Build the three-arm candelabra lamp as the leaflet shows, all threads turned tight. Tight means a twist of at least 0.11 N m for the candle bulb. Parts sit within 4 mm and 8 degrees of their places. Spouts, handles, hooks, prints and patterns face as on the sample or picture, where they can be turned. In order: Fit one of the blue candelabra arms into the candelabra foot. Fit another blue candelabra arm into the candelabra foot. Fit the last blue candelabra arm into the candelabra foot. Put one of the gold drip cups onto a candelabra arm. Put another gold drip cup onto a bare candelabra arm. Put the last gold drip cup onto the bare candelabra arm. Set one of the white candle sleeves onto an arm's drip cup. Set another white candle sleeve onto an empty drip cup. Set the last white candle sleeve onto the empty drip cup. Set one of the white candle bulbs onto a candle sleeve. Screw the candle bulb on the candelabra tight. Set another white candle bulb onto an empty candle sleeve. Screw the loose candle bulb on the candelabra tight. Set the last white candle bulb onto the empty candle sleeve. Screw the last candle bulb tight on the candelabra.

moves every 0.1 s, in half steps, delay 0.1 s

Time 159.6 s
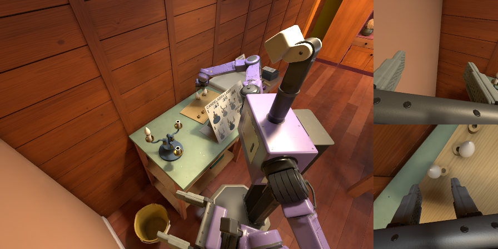C546 R524717558486588545598506519048e601636498 L484615279407507536536513592094e593668239

R558538587512482494500
R547538570511486496500
R531532545508490496500
R516522525
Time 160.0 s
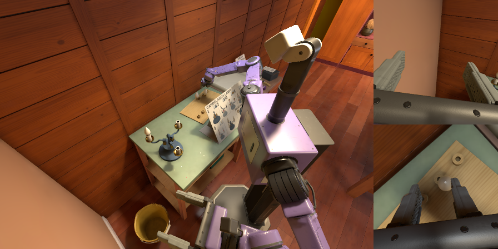C546 R533723571484586549596501528048e601638498 L484615279407507536536513592094e593668239

R505512509
R503504502503500500500
R500500500
hold
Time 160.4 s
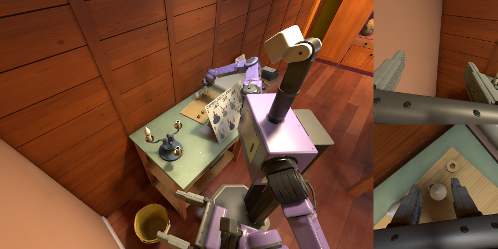C546 R534725573484585551596500529048e600638498 L484615279407507536536513592094e593668239

hold
R498510499
R498520499
R498540499e481506505
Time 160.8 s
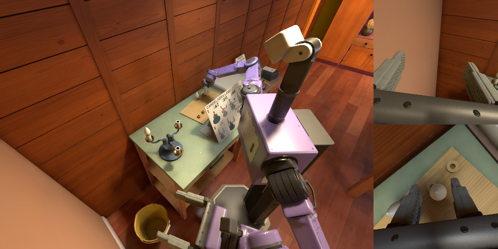C546 R534727573484585551596500529048e600639499 L484615279407507536536513592094e593668239

R498556499500498500500e471508508
R500564500
R501560498
R501542498
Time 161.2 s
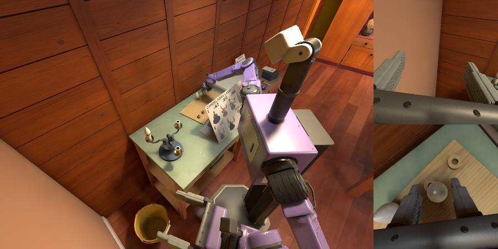C546 R534737573484585551595500530048e594641500 L484615279407507536536513592094e593668239

R501526498
hold
R500504500
hold
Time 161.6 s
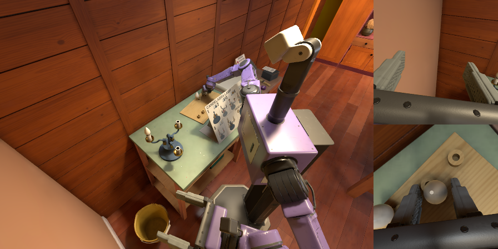C546 R534741572484585551595500530048e592642500 L484615279407507536536513592094e593668239

hold
hold
R500500500500500500484
hold
hold
